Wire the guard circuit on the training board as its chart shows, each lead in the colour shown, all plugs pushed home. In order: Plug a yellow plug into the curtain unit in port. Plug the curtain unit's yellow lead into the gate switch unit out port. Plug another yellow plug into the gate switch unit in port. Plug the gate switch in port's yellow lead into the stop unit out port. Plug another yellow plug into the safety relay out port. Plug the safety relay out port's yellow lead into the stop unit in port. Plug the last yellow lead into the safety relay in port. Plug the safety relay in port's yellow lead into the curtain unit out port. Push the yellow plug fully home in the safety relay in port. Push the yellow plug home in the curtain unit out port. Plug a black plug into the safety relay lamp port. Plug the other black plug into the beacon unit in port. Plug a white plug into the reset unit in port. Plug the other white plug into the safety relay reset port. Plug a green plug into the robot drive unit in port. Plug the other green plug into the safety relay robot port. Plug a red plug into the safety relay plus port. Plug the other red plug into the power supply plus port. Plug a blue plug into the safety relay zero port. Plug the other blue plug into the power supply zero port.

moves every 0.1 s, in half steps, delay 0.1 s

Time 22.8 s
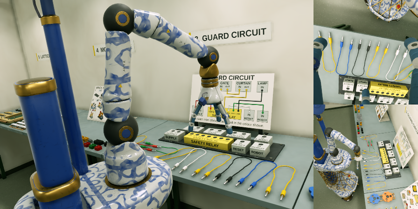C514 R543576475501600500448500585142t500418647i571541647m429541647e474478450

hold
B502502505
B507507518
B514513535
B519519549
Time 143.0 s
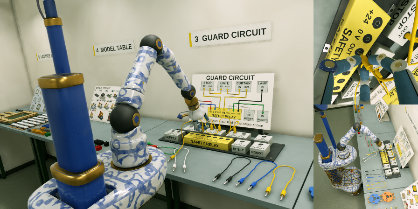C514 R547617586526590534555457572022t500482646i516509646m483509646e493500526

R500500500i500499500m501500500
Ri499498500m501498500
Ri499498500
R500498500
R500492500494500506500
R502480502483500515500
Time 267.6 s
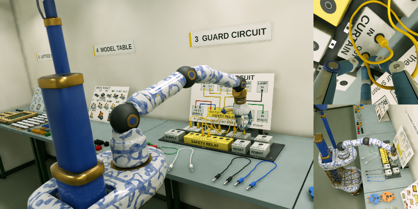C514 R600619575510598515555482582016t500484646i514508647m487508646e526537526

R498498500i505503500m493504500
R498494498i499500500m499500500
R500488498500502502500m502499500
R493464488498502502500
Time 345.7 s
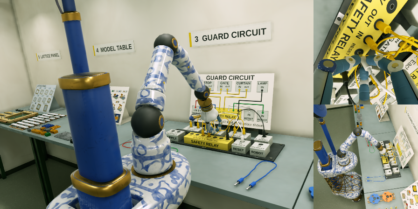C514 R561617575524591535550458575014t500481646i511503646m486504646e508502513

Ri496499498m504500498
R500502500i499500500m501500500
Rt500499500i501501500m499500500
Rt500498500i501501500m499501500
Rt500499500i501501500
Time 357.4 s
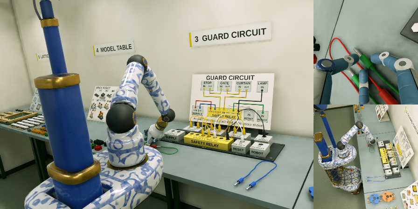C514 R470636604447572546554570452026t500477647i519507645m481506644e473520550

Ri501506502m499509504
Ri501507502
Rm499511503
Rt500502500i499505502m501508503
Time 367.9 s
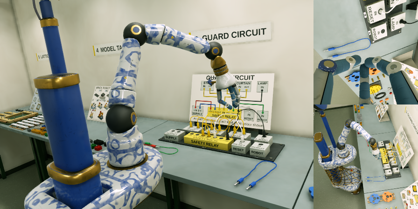C514 R577573521531595502595469507006t500482646i506503645m492501645e479488513

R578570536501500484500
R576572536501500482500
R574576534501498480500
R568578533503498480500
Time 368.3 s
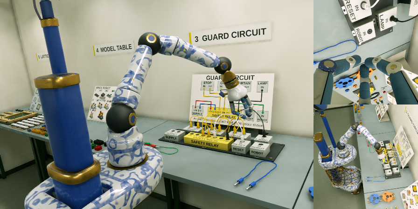C514 R596590531543590502590457507006t500482646i506503645m492501645e494501525

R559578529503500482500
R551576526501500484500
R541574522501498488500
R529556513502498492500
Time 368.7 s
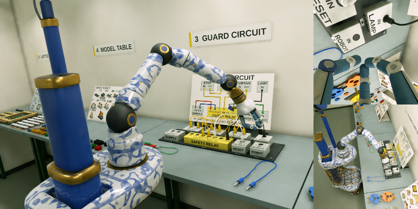C514 R606605536551586503586449506006t500482646i506503645m492501645e502510529

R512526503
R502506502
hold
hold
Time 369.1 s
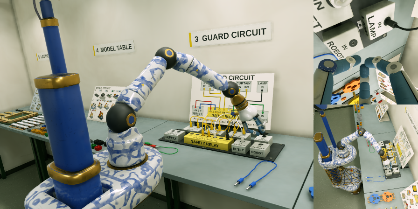C514 R609610537553584504584447507006t500482646i506503645m492501645e507515529

hold
R490472504500502504500i509506502m492507502
R478448509500506510500t500496501i513509502m488510502e467488518
R461456516499510516500m489509501e463494524
R449478522499512522500e469500524
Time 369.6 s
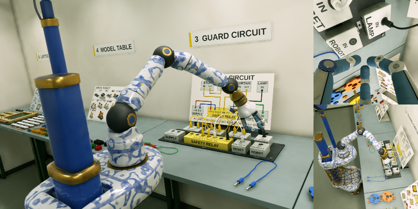C514 R605604538549587502587451504021t500480646i515509646m485508647e501513532

R439494527499516528500
R429506529500518532500t500499500
R423512532502516534500
R419514532504516534500
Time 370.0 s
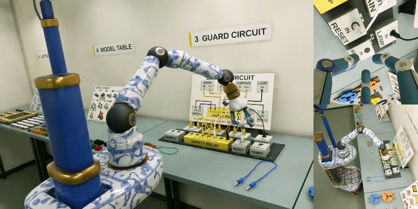C514 R593603543533594498594467495029t500478647i519512647m481511646e497514535

R413516532504516532500
R408518536503516530500
R404516539503516530500
R402516537505516530500
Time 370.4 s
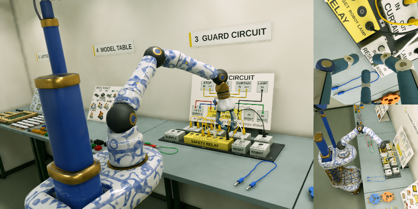C514 R574607551511599498598489483030t500477647i519512647m480512646e494513537

R402518537507514530500e476494509
R400518539507514530500
R400518537507514528500
R400518537507514528500
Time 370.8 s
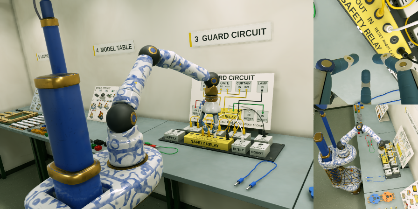C514 R552611559490599503596510473030t500477647i519512647m480512646e488511539

R400518537509514528500
R402518537509516528500
R402518537511516527500
R400518537511514527500e486496501
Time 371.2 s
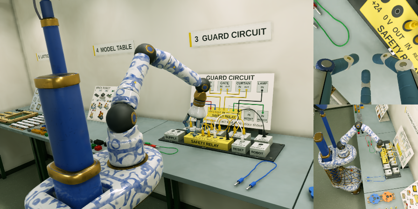C514 R527615568470595513587532463030t500477647i519512647m480512646e484508538

R400518535513514527500e484498503
R400518535513514525500
R402518537513514525500
R402518537513514525500
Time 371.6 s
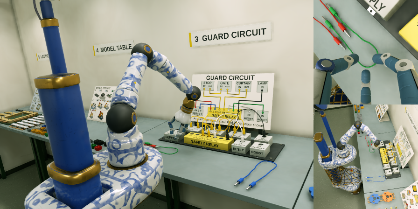C514 R508618575457587523577549459030t500477647i519512647m480512646e481508539

R404520535515514523500
R407520533515514521500
R415522528513512519500e493514514
R421524528513512517500
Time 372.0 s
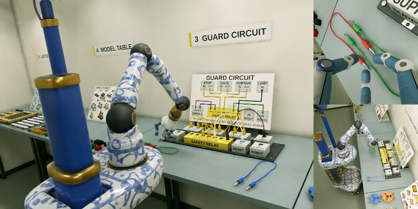C514 R484623585445574538561567457030t500477647i519512647m480512646e479509541

R427526526513510515500
R437524521511508512500
R461516512506506508500
hold
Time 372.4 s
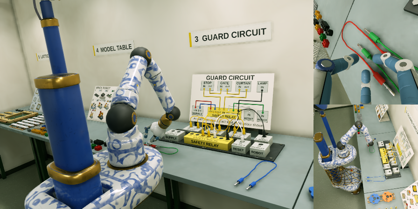C514 R471627590441566547551575459030t500477647i519512647m480512646e479512543

R500500500
hold
R498500502498500498500
R488506509491498488500
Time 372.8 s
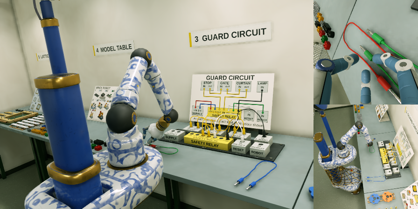C514 R469628590440564548550577459030t500477647i519512647m480512646e479513544

R479512515483496479500
R475516517483498477500
R481518513487498481500
R488520509491500488500
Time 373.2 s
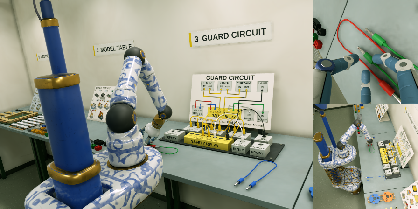C514 R465631593449576540560564453030t500477647i519512647m480512646e469511544

R494522504496500494500
R496520502
R498516500500500498500
hold
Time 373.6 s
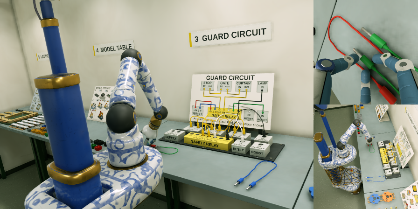C514 R463635594452580537563561451029t500477647i519511647m481510646e468513546

R498508502
R498508502i501503501m499505503
Ri501504501
Rt500503500i498502501m501504502
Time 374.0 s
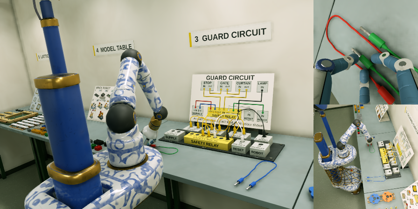C514 R464636594453580537563560451027t500477647i519509646m481508645e468513546

R496506502t500506500i496500501m503502502
R496504502m504501501
Rt500506500i495500500m504501501
Rt500506500i495499500m504501501
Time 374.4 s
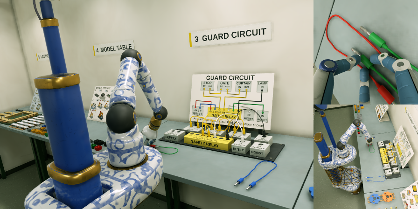C514 R464636594453580537563560451020t500482647i516507647m483506646e468513546

Rt500506500i495499500m504501501
Rt500506500i496499501m504501501
Rt500503499i498500499m503502500
Rt500507497i493497497m508499497
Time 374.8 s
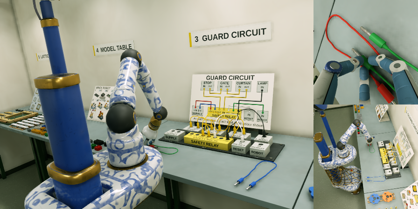C514 R463636594453580537563560451012t500487648i513506647m486504647e468513546

Rt500508496i491496495m510498496
hold
hold
Rt500497499
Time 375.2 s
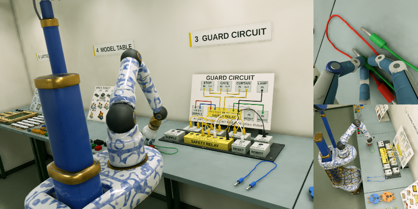C514 R463636594452580537563560451009t500489647i512506646m487504646e468513546

Rm508498497
hold
Rt500496500i492498497m507500498
hold
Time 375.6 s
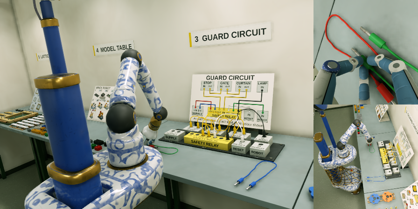C514 R463636594453580537563560451010t500486646i512504646m488502646e468513546

Rt500496500
hold
hold
hold
R500488498498496500500e492494496
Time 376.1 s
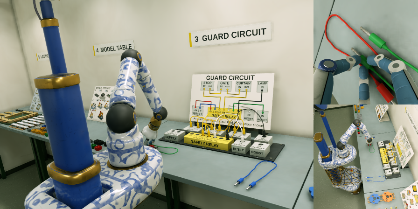C514 R463636594453580537563560451013t500481646i512504646m487502646e468513546

R502476494498494498500e490484490
R507466488498486496500e491476484
R511458479496480494500
R515452471496474492500
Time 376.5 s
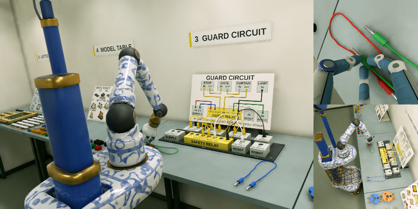C514 R464631592452582532568558455014t500481646i512504646m487503647e465508543

R516450465494468492500
R518448465494464490500
R518446465493462488500
R518444463495462488500
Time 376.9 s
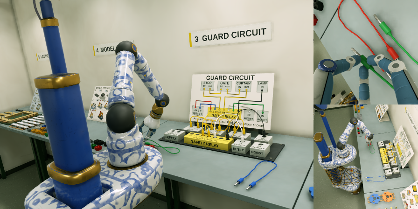C514 R468621585452586520579552468014t500481646i512504646m487503647e464502538

R518442463496464490500
R516440465495464488500
R516440465497462488500
R514438465497462488500
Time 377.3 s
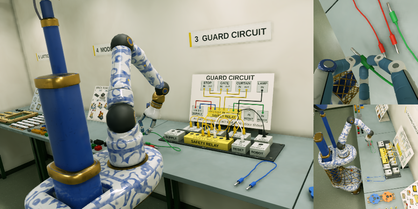C514 R472609577457590505590543490014t500481646i512504646m487503647e461495530

R516438465499464488500
R516438465499464488500e486472453
R516438465499462488500
R514438465501462488500
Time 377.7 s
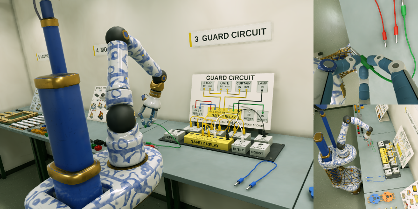C514 R476596568466594495593535515014t500481646i512504646m487503647e459488519

R514438463501464488500
R514438463503464488500
R514438465504462490500
R514434465504462490500
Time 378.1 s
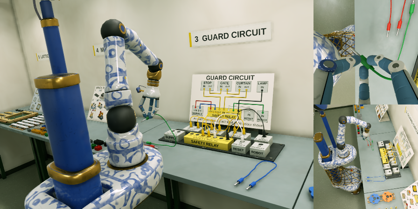C514 R479582561477597490588525541014t500481646i512504646m487503647e459482505

R514432467506464490500
R513426471506466492500
R511420475504470492500
R507412480504472492500
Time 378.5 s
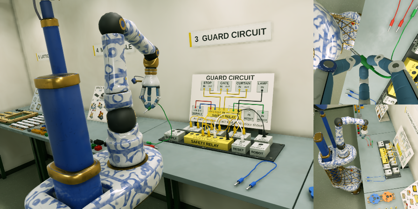C514 R483565553488599490574515566014t500481646i512504646m487503647e462478486

R505406484506472494500
R507402486506472496500
R505402486506474496500
R505402486506474496500
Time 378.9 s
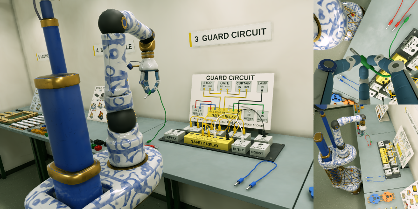C514 R485547549494600494561509579014t500481646i512504646m487503647e464477477

R505402486506474496500
R505402488506474496500e511502483
R505408488506474496500
R504444492504484498500
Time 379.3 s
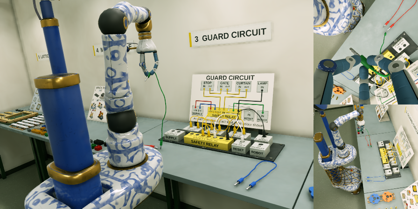C514 R486526546499600499545502589014t500481646i512504646m487503647e466478470

R500480496
hold
R500500500
hold
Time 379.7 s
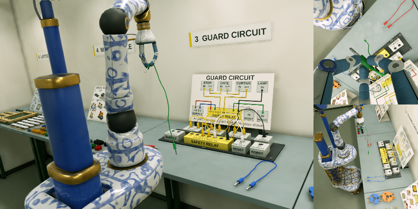C514 R486519545500600500539500592014t500481646i512504646m487503647e466478470

hold
R517502473498516500500
R533504446498532500500
R541504436498538500500
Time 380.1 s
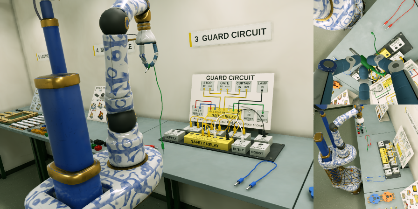C514 R489519541500600499547501588014t500481646i512504646m487503647e467479465

R539504438498538500500
R537504438498538500500
R539504436498538500500e504510458
R541506436498538502500
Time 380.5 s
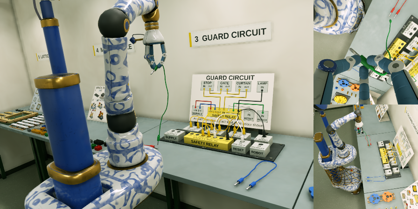C514 R498520527499600499570502571014t500481646i512504646m487503647e468481455

R541506438498538502500
R539506438498538500500
R537504438498538500500
R539504438498538500500
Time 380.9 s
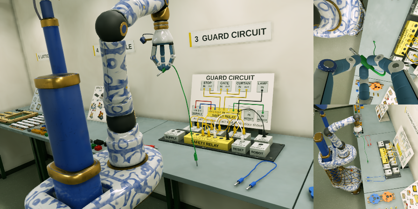C514 R506522514497600499588503548014t500481646i512504646m487503647e466483449

R539506440498536500500e491508480
R539510442498536500500e493506484
R541514446498534500500e491504488
R544528462500528496500
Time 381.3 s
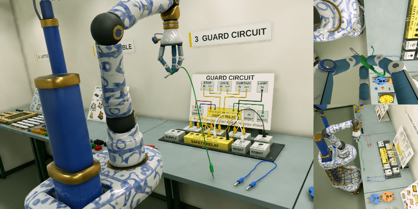C514 R514523502496600499597504525014t500481646i512504646m487503647e464484445

R547544480500520492500
R552558499500512490500
R559570517501506488500
R568572531501502486500
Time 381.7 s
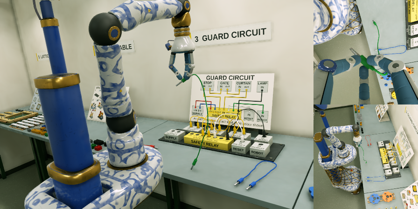C514 R526535497500600500600500508014t500481646i511504646m487503647e464483448

R574566536501500484500e523484553
R580560542501498482500e523484569
R582554542503498484500e519482595
R570544537501498486500e505486610
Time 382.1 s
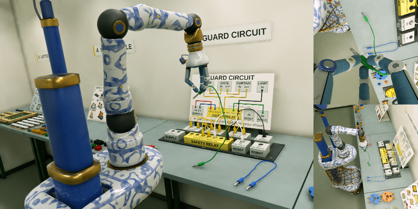C514 R543549505509600500599491507014t500481646i511504646m487503647e469478466

R553530529501500488500
R549522526501500488500
R559528529501498486500
R576546536501498484500
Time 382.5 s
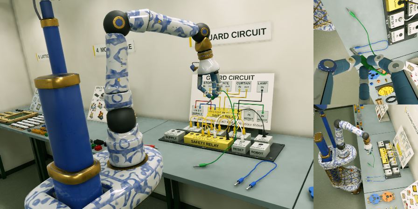C514 R553555510516599501599484507014t500481646i511504646m487503647e466479491

R584558538503500484500
R584564542503500484500
R582566542501498482500
R580568540501498482500
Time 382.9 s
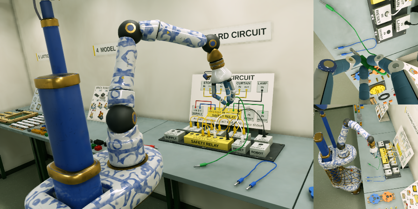C514 R571567519525597501596475507014t500481646i511504646m487503647e476486512

R578570540503498482500
R578572540503498482500
R574572538503498480500
R572574539503500480500
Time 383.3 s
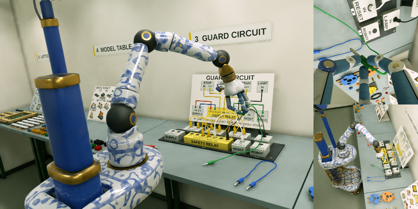C514 R588582527536593502593464507014t500481646i511504646m487503647e489496522

R568578537503500480500
R562582533503498482500e545556528
R551580530501498484500
R541576524501498486500
